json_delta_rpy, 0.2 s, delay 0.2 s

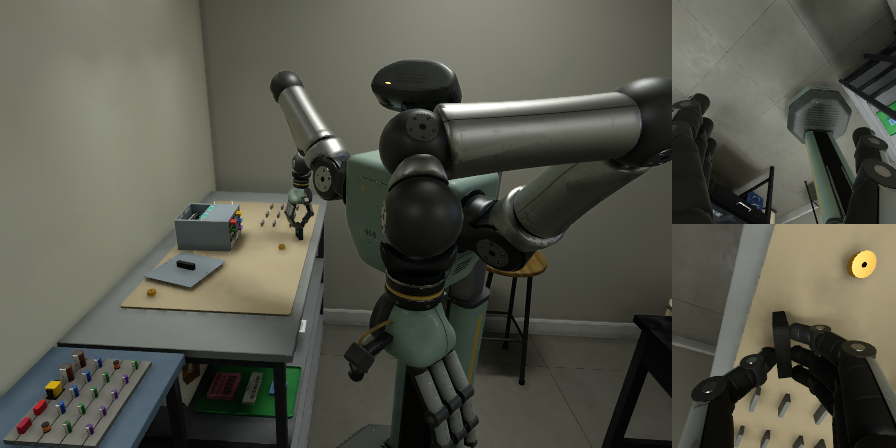R -122 -665 71, 6 -2 -100, 94 -33 7, 9, tips 0 -15 144, 23 13 146, 0 12 147, -23 13 146. L 495 341 330, 0 0 -100, 0 -100 0, 126, tips 0 76 145, 23 -74 147, 0 -74 147, -23 -74 147. Base. Camera 818 574 718, -62 -68 -39, -74 67 2

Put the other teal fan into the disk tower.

{"right": {"position": {"x": 24.6, "y": -21.2, "z": 33.6}, "rotation": {"roll": -0.6, "pitch": 1.4, "yaw": 19.0}, "grip": 0.00}, "left": {"position": {"x": 0.0, "y": 0.5, "z": -0.1}}}
